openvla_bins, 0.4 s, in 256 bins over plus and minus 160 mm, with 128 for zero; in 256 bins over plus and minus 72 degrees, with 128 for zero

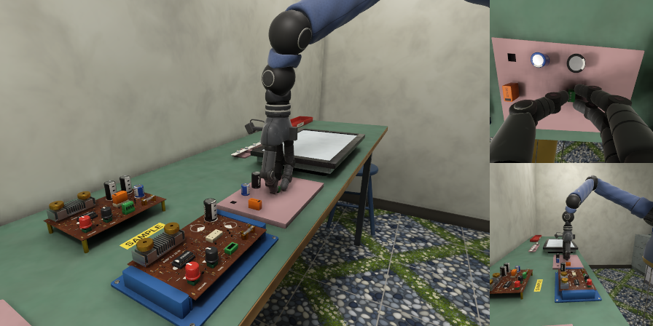R 81 54 737, 2 95 32, 51 -28 81, 7, tips 0 -16 176, 15 14 177, -15 14 178. Camera 311, -1 -95 -31

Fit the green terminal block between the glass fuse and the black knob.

128 110 122 128 128 128 0 128 128 128 128 128 128 128 128 128
